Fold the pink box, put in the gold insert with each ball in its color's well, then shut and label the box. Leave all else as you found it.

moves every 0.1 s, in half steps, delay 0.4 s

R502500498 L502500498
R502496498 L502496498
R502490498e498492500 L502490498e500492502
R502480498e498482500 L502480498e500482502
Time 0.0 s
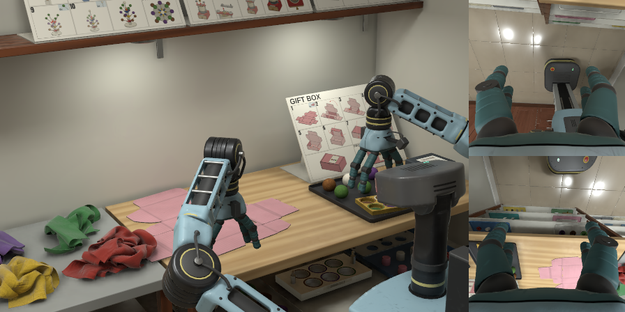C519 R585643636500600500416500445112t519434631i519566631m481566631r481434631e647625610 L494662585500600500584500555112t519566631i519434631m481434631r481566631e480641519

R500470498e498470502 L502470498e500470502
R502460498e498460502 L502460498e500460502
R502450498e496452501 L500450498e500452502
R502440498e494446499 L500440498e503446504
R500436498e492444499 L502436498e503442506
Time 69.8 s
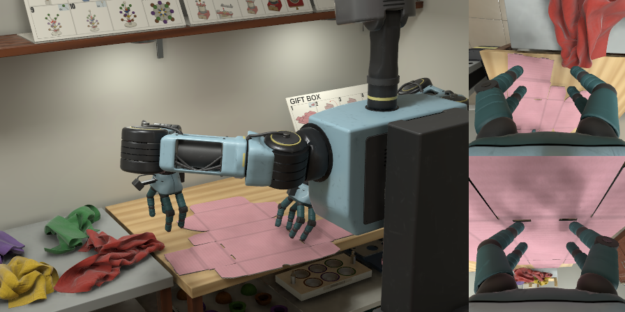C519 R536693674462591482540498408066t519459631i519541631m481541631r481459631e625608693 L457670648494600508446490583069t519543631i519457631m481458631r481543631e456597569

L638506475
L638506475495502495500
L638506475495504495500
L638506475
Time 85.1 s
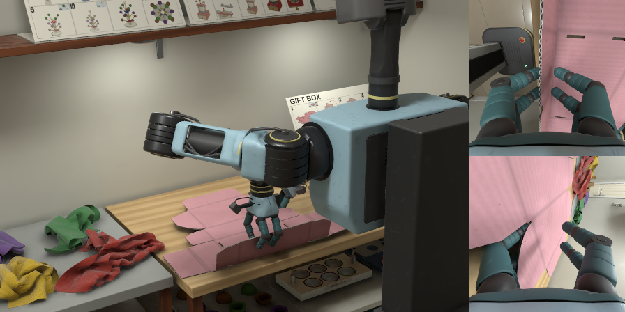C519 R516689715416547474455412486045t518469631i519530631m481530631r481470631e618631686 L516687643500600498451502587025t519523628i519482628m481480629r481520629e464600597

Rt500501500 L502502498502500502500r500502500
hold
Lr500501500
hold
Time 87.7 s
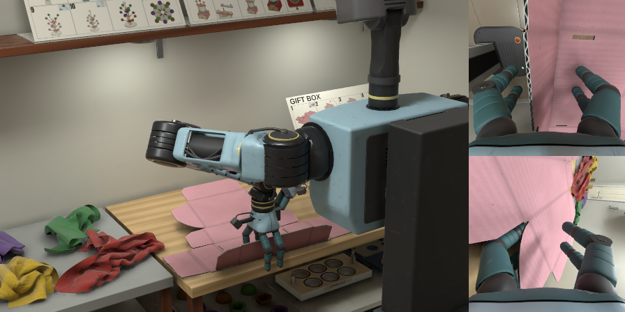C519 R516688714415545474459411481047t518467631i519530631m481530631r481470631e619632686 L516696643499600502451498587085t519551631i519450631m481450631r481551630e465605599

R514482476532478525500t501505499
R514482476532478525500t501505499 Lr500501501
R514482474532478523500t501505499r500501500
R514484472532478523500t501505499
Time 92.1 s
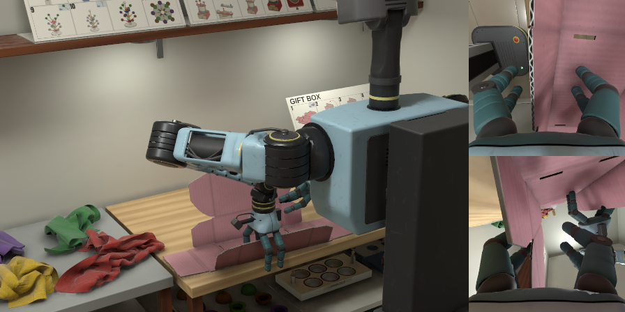C519 R529679690418528450544475414045t519469631i519530631m481530631r481470631e637639682 L516696643499600503451497587085t519551631i519450631m481450631r481550631e465605599

R519500517489506496500t501501500
R538500535480512489500
R556500550475518482500
R561500554476518477500t500500501i500502500m500502500r500499500
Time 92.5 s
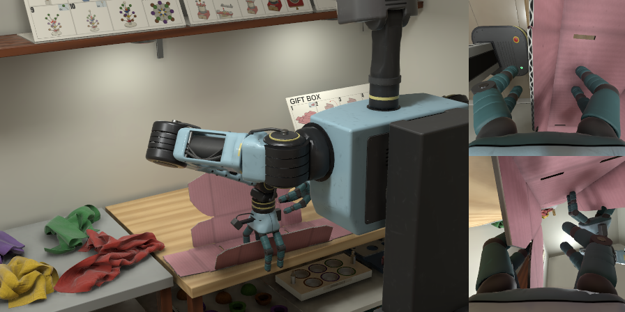C519 R529680690418528450544475414045t518469631i519530631m481530631r481469631e637639682 L516696643499600503451497587084t519551631i519450631m481450631r481550631e465605599

R556500550483516470500 Lr500503500
R547502545491514465500
R540502536500510462500t500500499r500499500
R531504534508504460500
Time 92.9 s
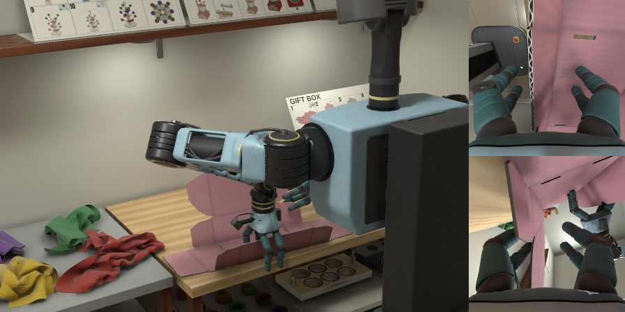C519 R532680693417528452540469414045t519469631i519530631m481530631r481469631e640638682 L516696643499600503451497587084t519551631i519450631m481450631r481550631e465605598

R522512539525492464500
R509524549540480468500
R502532556552470470500
R497536559556466471500
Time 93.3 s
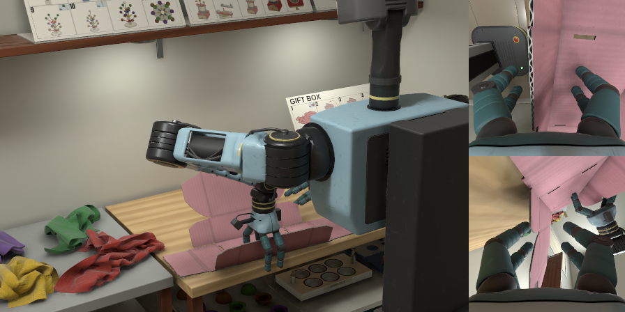C519 R542680702419539457524455414047t519468632i519532631m481532631r481469631e645632684 L516697643499600503451497587085t519551631i519450631m481450631r481550631e465605599

R497536559560464471500
R494538555559464473500 Lt500498501
R482534541549470487500
R465530522535476501500
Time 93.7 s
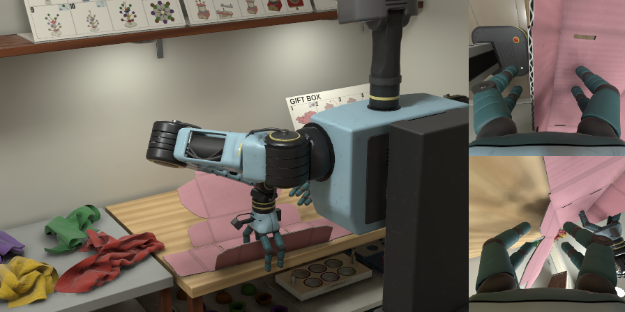C519 R545684709431561460523466409047t519468631i519532631m481532631r481468631e641627687 L516697643499600503451497587085t519551631i519450631m481450631r481550631e465605599

R453518495515486518500
R453508473500494526500
R471492456492498528500
R490482449491500522500
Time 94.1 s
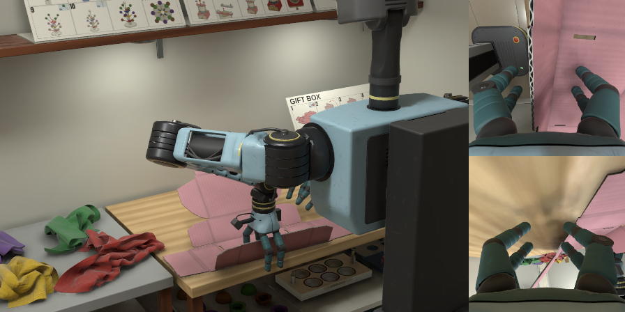C519 R545689718446579469536489407047t519468631i519532631m481532631r481468631e631624690 L516697643498600503451497587085t519551631i519450631m481450631r481550631e465605599

R503478441491500520500e554500494
R509478438491500518500
R503484437487500524500m500503501
R492490436486500528500
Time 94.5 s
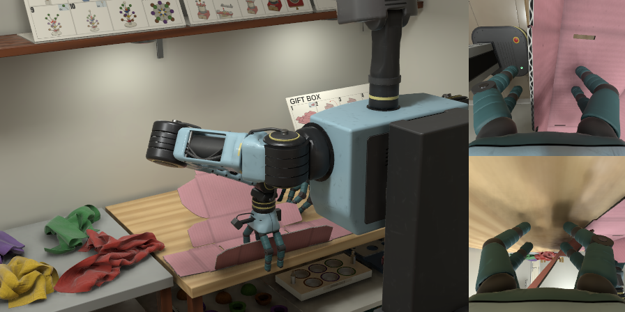C519 R538692716441575471544500410047t519468631i519532631m481530631r481468631e629627689 L516696643498600503451497587084t519550631i519450631m481450631r481550631e465605599

R475496443483500533500
R460498451483500533500 Lt500498500r500504501
R448502461486500526500m500504500
R443506472491500518500t500503500i500496500m500499500r500503500
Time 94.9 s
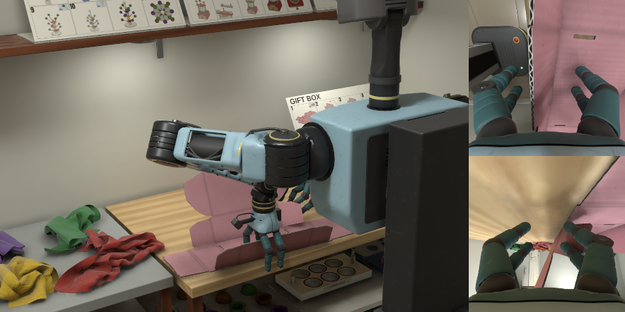C519 R538688707433567468544500410047t519468631i519532631m481531631r481468631e638627687 L516696643498600503451497587084t519551631i519450631m481450631r481550631e465605599

R457508480t500506499i500490499m500489498r500510498
R476506487t500514497i500478495m500475494r500523494 L498514498t500499500r500503500
R490504489502500500500t500522493i500467487m500464486r500534487
R498504488t500520493i500470486m500468485r500532486
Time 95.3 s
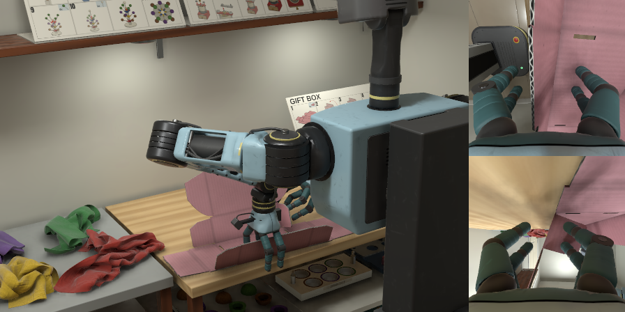C519 R533687698423551462544500410047t519468631i519532631m481532631r481468631e639634684 L516696643498600503451497587084t519550631i519450631m481450631r481551631e465605599

R500506488502500498500t500510496i500486493m500483491r500520491
R501506492t500492506i500513507m500515507r500490505 Lr500501500
R501508492502500498500i500509506m500509506r500496503
R498508488t500494504i500505504m500504504r500500502 Lr500500501
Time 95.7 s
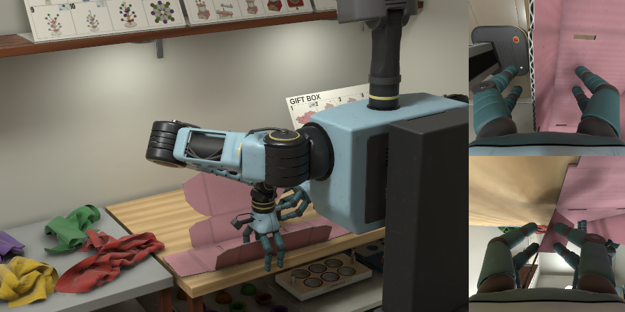C519 R528688696421547461544500410012t519483628i519512626m481513627r481484628e635636684 L516697643499600503451497587084t519550631i519450631m481450631r481552631e465605599

R500506488502500498500t500508497i500486495m500485495r500517494
R500506488502500498500t500513494i500480491m500480491r500522490 Lt500499501r500500501
R500506488t500516491i500476485m500474484r500529483
R500506490502500498500t500515491i500475482m500474481r500530480 Lr500499500
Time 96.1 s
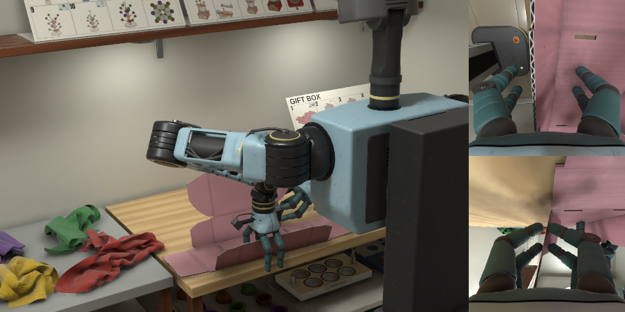C519 R528689694421548461544500410011t519485629i519513628m481512628r481484629e636636684 L516697643498600503451497587084t519550631i519450631m481450631r481552631e465605599

Rt500514492i500476484m500475482
Ri500478485r500529482
hold
Lr500498501
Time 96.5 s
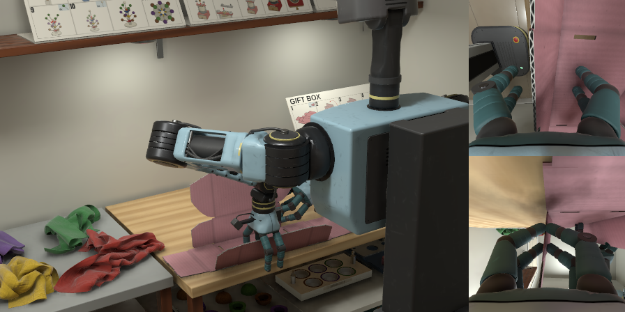C519 R528689692422549462544500410000t519492627i519505626m481505627r481489628e637636684 L516697643498600503451496587084t519551631i519450631m481450631r481552631e465605599

hold
Lt500500501
hold
hold
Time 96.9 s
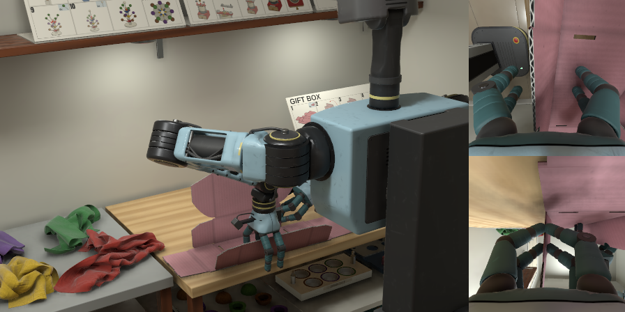C519 R528689692422549462544501410000t519492626i519504625m481505626r481490627e637636684 L516697643498600503451496587084t519550631i519450631m481450631r481552631e465605599

R499508496 L494498503493502495500t500496501i500507501m500506501r500493501
R499510496 L489482508493506495500t500486500i500522500m500521500r500478500
L485468510493508497500t500475498i500538495m500537495r500462496
L487458510496508499500t500468494i500546487m500545487r500453488
L493466505502506500500t500506499i500489500m500490499r500509499e499476496
L498478502507504503500t500509501i500482503m500483503r500516502e495482493
L500490498511502504500t500514502i500470504m500473504r500524504e497488494
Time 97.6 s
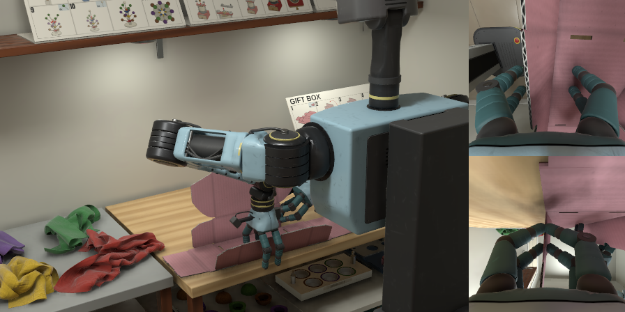C519 R528689692422549462544501410000t519492626i519504626m481505626r481490628e637636684 L515696644499600502452498588072t519545632i519457632m481457632r481546632e465605599

L501494494511500506500t500501501i500491501m500492501r500507501
L501496494511500506500t500499500i500499500m500498500
L503496493511500506500t500495500i500505500m500505500r500496500
L503496493513500506500t500495500i500505500
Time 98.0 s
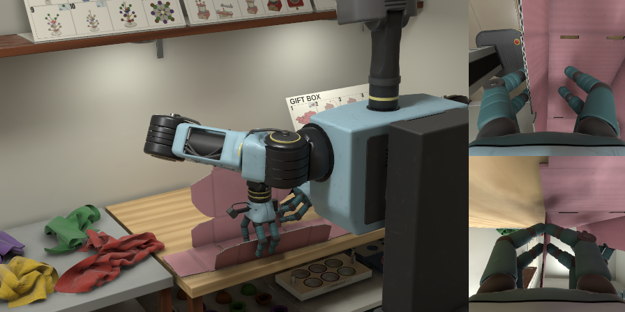C519 R528689692422549462544501410000t519492626i519504625m481505626r481490628e637636684 L514690645498600503455497589049t519535631i519470631m481470631r481530631e464601598

L503496493513500506500t500495500i500505500m500505500r500495500
L503496493513500506500t500495500i500505500m500505500r500495500
L501498494513500504500t500495500i500505500m500505500r500495500
L501498494511500506500t500495500i500505500m500505500r500495500
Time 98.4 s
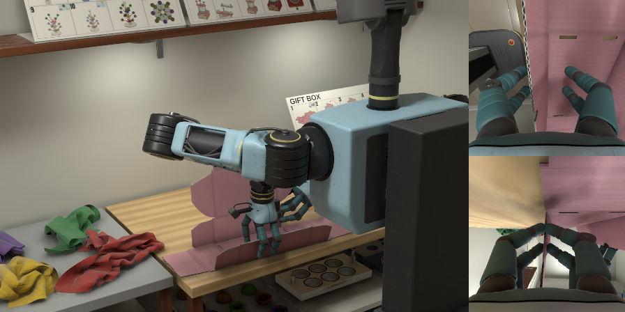C519 R528689692422549462544501410000t519492626i519504625m481505626r481490628e637636684 L514689644495599509456490589051t519533631i519465631m481466631r481533631e464600597

L501498494511500506500t500495500i500510500m500505500r500495500
L501496494511500506500t500495500i500505500m500505500r500495500
L503496493513500506500t500495500i500510500m500510500r500494500
L503496493513500506500t500495500i500505500m500505500r500495500
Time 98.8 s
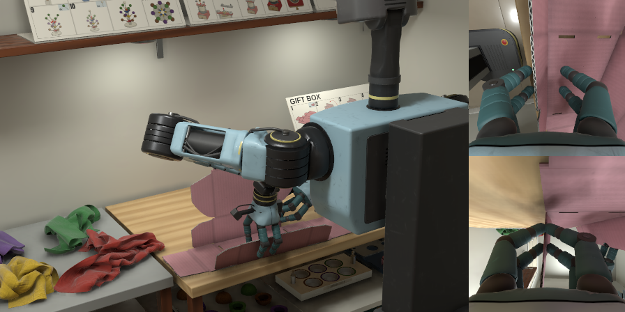C519 R528689692422549462544501410000t519492626i519504625m481505626r481490628e637636684 L514689644492598516456482588040t519527631i519471631m481472631r481528631e464600596

L503498493513500506500t500495500i500505500m500510500r500490500
L501498494513500506500t500495500i500505500m500505500r500495500
L501498494513500506500t500495500i500505500m500505500r500495500
L503496493511500506500t500495500i500505500m500505500r500495500
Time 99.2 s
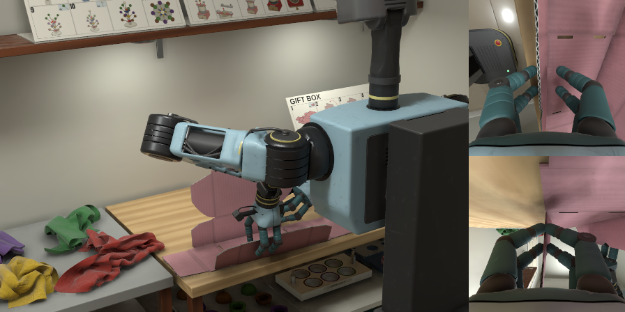C519 R528689692422549462544501410000t519492626i519504625m481505626r481490628e637636684 L515688643488597522457476587027t519521631i519478631m481478631r481523631e463600595

L503496493511500504500t500495500i500505500m500505500r500495500e503498504
L503498493509500503500t500495500i500505500m500505500r500495500
Rt500513493i500479486m500475481r500529481 Lt500495500i500505500m500505500r500495500
L500500498t500495500i500506500m500501500r500495500
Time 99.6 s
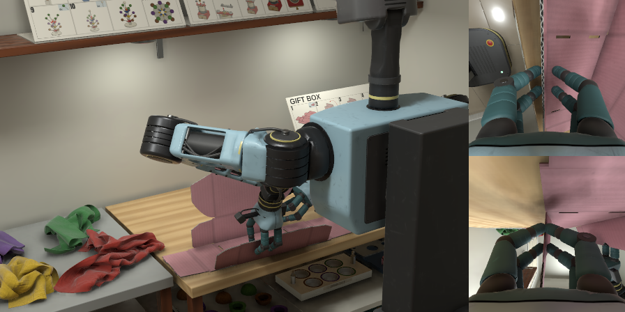C519 R528689692422549462544501410000t519492626i519504625m481505626r481490628e637636684 L515688642485595529458468585014t519515631i519485631m481485631r481516631e463601595

Lt500495500i500506500r500495500
Lt500495497i500509495m500510495r500492496
Lt500485491i500524485m500526485r500478486
Lt500477484i500536472m500537473r500467474
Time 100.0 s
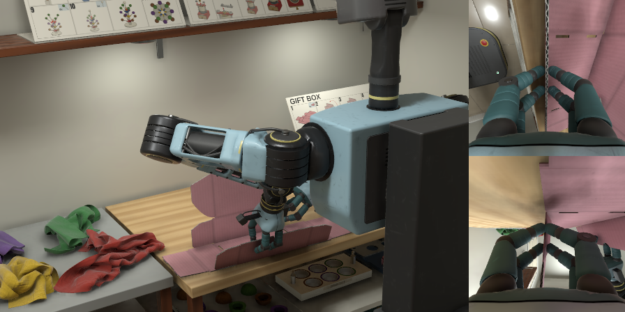C519 R528689692422549462544501410000t519492626i519504626m481505626r481489627e637636684 L515688642483593534458462583001t519508631i519491632m481490632r481509631e463601595

Lt500476483i500537470m500537471r500465472
Lt500476484i500536471m500537472r500466473
hold
L498498498
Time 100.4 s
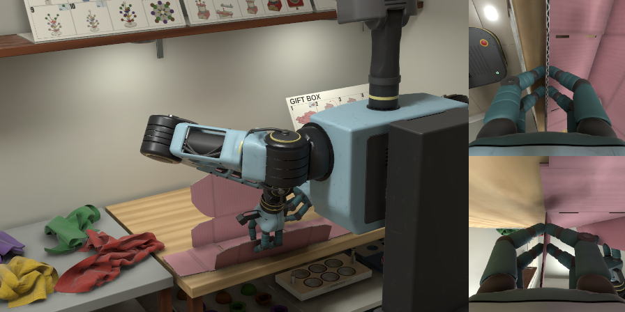C519 R528689692422549462544501410000t519492626i519504626m481505626r481489627e637636684 L515688642483593534458462583000t519505630i519493631m481493630r481505630e463601595

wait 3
L496500503491500497500
L493500507483500493500
L492500511474500490500
L492502513472500488500
L492502515472500486500
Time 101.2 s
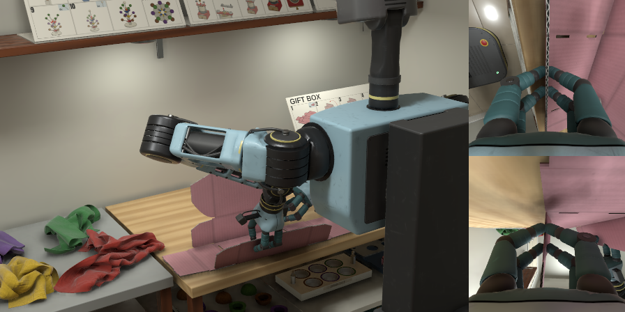C519 R528689692422549462544501410000t519492626i519504626m481505626r481489627e637636684 L515687642484593534458463583000t519505630i519493630m481493630r481505630e463601595

L492502515472498486500
L492504515472498486500
Rt500510495i500484491m500480487r500523487 L492504515472498486500
R498506502t500504498i500494497m500493496r500508496 L492506515472500486500
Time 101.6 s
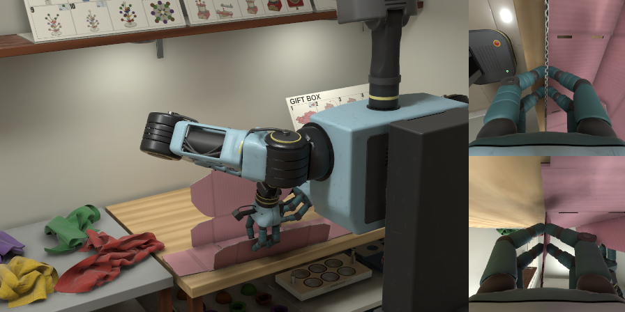C519 R528689692422549462543501410000t519492626i519504626m481505626r481489627e637636684 L514688643489597521457476587000t519505630i519493630m481493630r481505630e463599595

R497504509t500499500i500501500m500501500r500499500 L492508515474500486500
R496502513498498500500t500497500i500503500m500503500r500497500 L496508511480500491500
R494498517t500495500i500504500m500505500r500496500
R495494519498498502500t500482503i500521503m500523503r500483502
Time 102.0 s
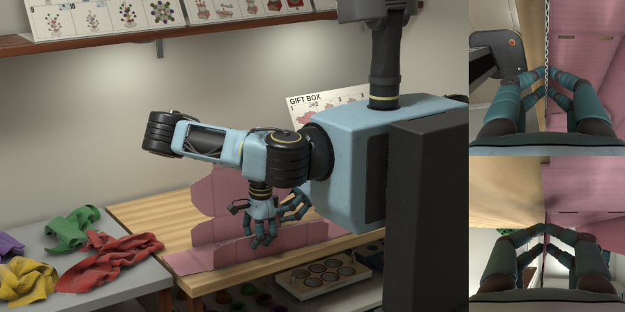C519 R528689692422549463543501410000t519491626i519504626m481505626r481489628e637636684 L513687645497600505455494589000t519505630i519493630m481493630r481505630e464599596

R497492519t500483504i500527504m500529504r500480502
R497490519499500504500t500486503i500524503m500525503r500480501
R499490520i500510502m500510502r500485501
R512492528t500496501i500502501m500501501r500490500
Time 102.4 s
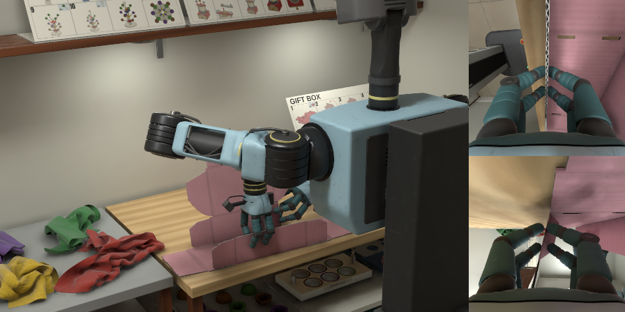C519 R527689694422549461544500410007t519487627i519510627m481509627r481482629e636636684 L512687647502600495456506589000t519505630i519493630m481493630r481505630e465600598

R530494538
R544498548502500500500m500498500r500500501
R552500551503500495500r500507501
R557498540508500485500r500510500
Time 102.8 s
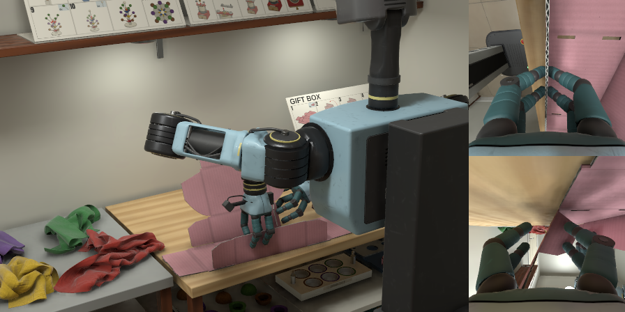C519 R527688697421547461545500410047t519470630i519533631m481534631r481461631e634637684 L512687647502600495456506589000t519505630i519493630m481493630r481505630e465600598

R562490525514500472500r500508500
R562484511519500463500
R565480500520500459500
R567480486520500459500
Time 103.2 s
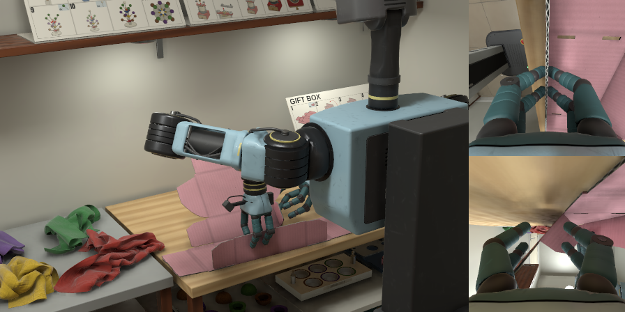C519 R534688705422548461545500410048t519468631i519532631m481533631r481462631e636636684 L512687647502600495456506589000t519505630i519493630m481493630r481505630e465600598

R572482471520500459500
R572488443517500465500
R568494417512498474500
R563498397507498483500
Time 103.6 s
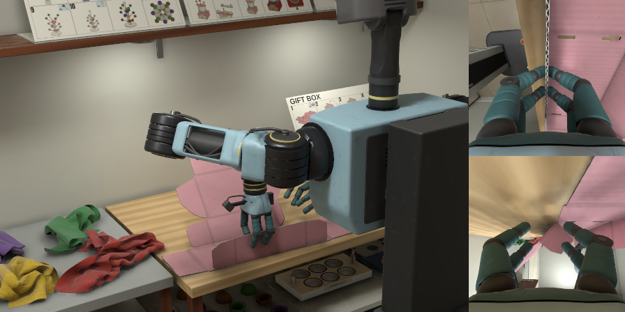C519 R544686707433566467544500410048t519468631i519532631m481532631r481467631e642628686 L512687647502600495456506589000t519505630i519493630m481493630r481505630e465600598

R560502388504498487500 Lt500477485r500467474
R557502384502498490500
R557504382502498490500
R557504382503498491500
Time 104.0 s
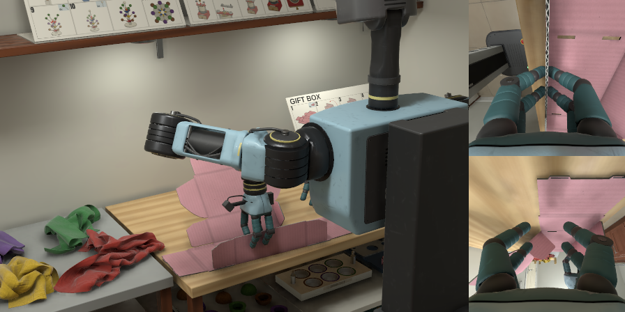C519 R554684700445579474544501410048t519468631i519532631m481532631r481468631e653619686 L512687647502600495456506589000t519505630i519493630m481493630r481505630e465600598

R553504383503498491500
R540504389500498498500
R519504400495500507500
R488508423487500520500e509502493
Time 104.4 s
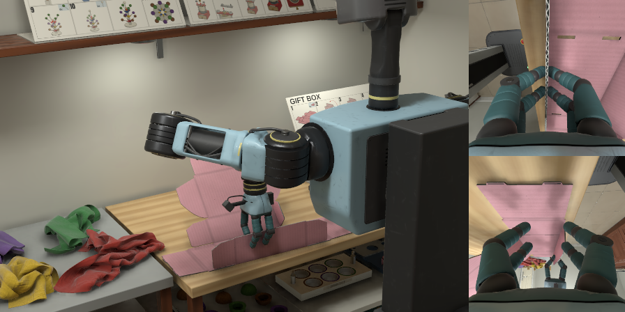C519 R565685680451584477544501410048t519468631i519532631m481532631r481468631e663616681 L512687647502600495456506589000t519505630i519493630m481493630r481505630e465600598

R462508449482500529500 Li500537470
R449510481482498531500
R451510507486498528500
R466508517
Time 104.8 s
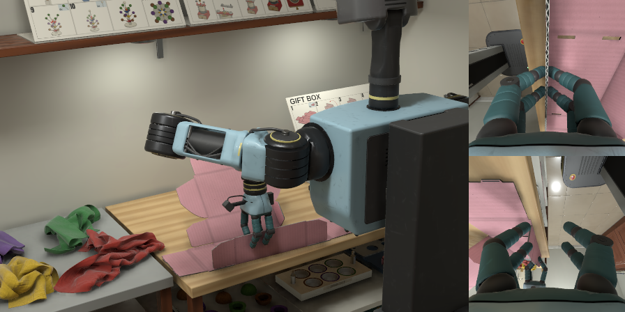C519 R571686663451584477544501410048t519468631i519532631m481532631r481468631e670614676 L512687647502600495456506589000t519505630i519493630m481493630r481505630e465600598

hold
R493500505499502504500
R498500500
R500500500
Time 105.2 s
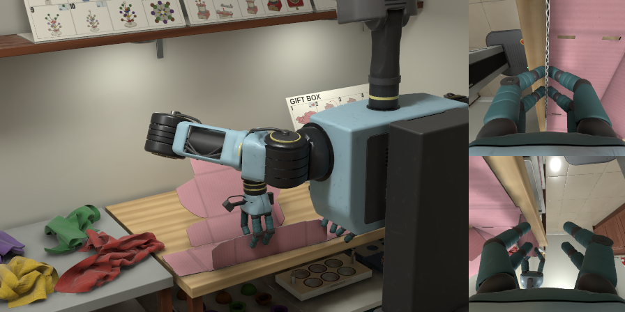C519 R564687659439573469545500411048t519468631i519532631m481532631r481468631e668616677 L512687647502600495456506589000t519505630i519493630m481493630r481505630e465600598

hold
R493502507499500504500
R479504519496500511500
R464508528491498518500
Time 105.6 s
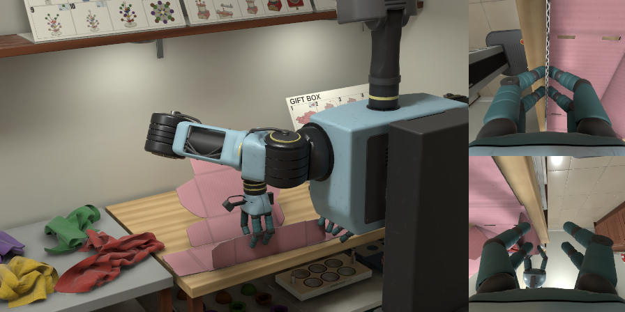C519 R562687661437571469544500410048t519468631i519532631m481532631r481468631e667617677 L512687647502600495456506589000t519505630i519493630m481493630r481505630e465600598

R451510526486500526500
R444510517484500531500r500498500
R440510505485502533500
R442508491488502528500r500496500
R444506476491502520500r500495500
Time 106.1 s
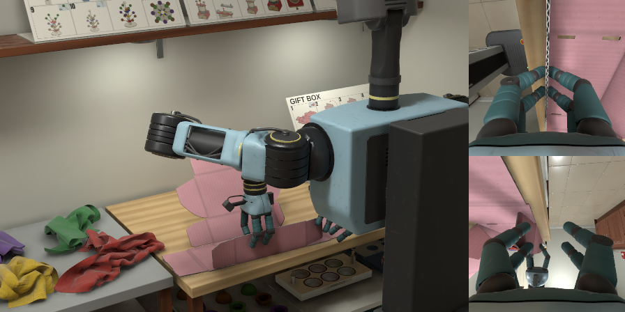C519 R560688663434567467545500411048t519468631i519532631m481532631r481469631e666619678 L512687647502600495456506589000t519506630i519493630m481493630r481505630e465600598

R453504473t500503499i500496499m500496499r500503500 Lt500478486m500535473r500466474
R470502478499500504500t500511498i500483497m500483497r500518497
R484502488t500512497i500482496m500482496r500520496
Rt500504500i500493499m500494499r500508499
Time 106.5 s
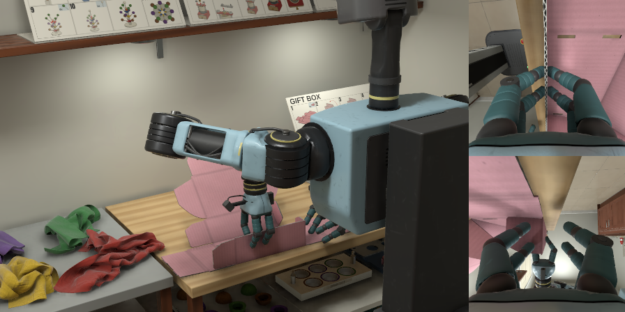C519 R551689665424552462545500411048t519468631i519532631m481532631r481471630e661627678 L512687647502600495455505589000t519505629i519493630m481494630r481506630e465600598

R495500497502500498500t500505500i500494499m500494499r500510498
R498500498t500505500i500495500m500495500r500510498
R496500499t500507499i500493499m500492499r500512498
R498500498502500498500t500507499i500492498m500492498r500513497
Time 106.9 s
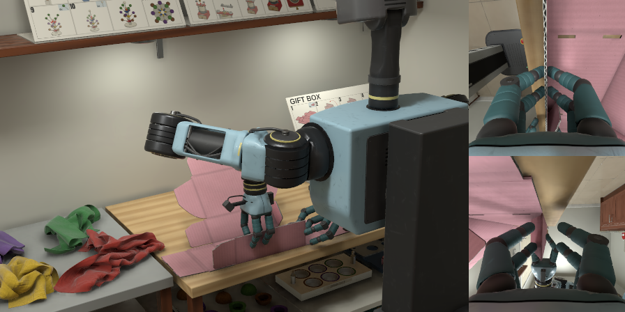C519 R544689661421547461544500410027t519477629i519520629m481520629r481478630e657631679 L512687647502600495455506589000t519505629i519493630m481493630r481506630e465600598

R498500498t500507498i500491497m500491497r500513496
R497500496502498498500t500507498i500491497m500491497r500514495
R495502497502498498500t500507498i500492497m500492497r500514494
Rt500506498i500492497m500492497r500515494
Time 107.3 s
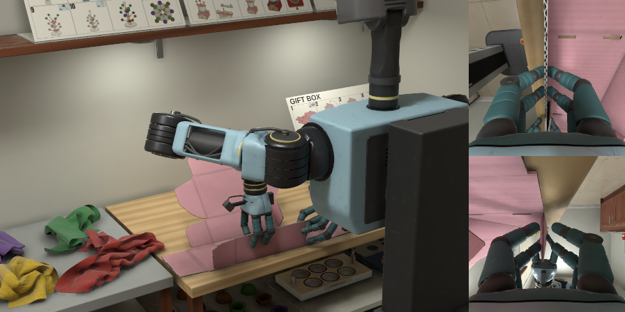C519 R544690661421548461544500410014t519483629i519513628m481514628r481484629e656630680 L513687647502600495455505589000t519505630i519493630m481493630r481505630e465600598

R495500497i500491497m500491497r500517494
R495500497500500498500t500505499i500490496m500490496r500517493
Rt500502500i500495498m500495498r500509497
R497502496t500499500i500500499m500500499r500500499
